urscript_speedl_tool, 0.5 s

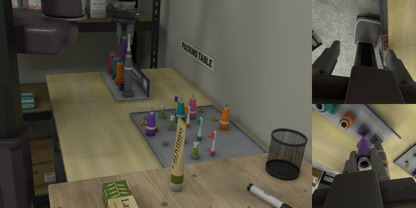R -101 344 1408, 0 100 0, 92 0 -39, 28. L -539 223 1413, 0 100 0, 100 0 -5, 94. Base. Camera 549, 2 39 92, 100 -5 0

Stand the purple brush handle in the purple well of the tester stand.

speedl(in_tool([-0.003, 0.002, 0.162, -0.02, 0.00, -0.08]), a=5) # right
rq_move(255) # right
speedl(in_tool([0.000, 0.001, 0.000, 0.00, 0.00, 0.00]), a=5) # left
rq_move(0) # left
set_base([0.000, 0.000, 0.000])
